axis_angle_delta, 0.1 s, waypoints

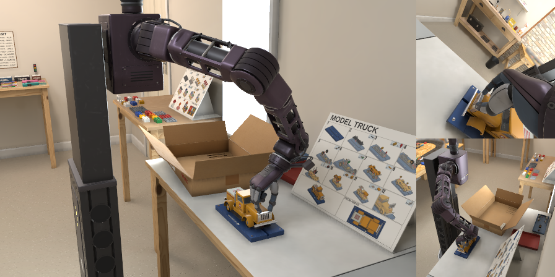R 283 -383 79, 1 -1 -100, -100 -1 -1, 10, tips 13 23 105, 13 55 105, 5 36 63, -8 34 56, -18 33 50. Base. Camera -269 -1260 575, 39 88 -28, 91 -41 -1

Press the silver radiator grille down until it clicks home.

position: 0.0 0.0 -0.8; rotation: 0.70 0.53 -0.47 1.0; gripper: 0.9; thumb: 0.0 0.0 0.0; index: 0.0 0.2 0.1; middle: 0.0 0.0 0.0; ring: 0.0 0.0 0.1; little: 0.0 0.0 0.0
base: 0.0 0.0 0.0
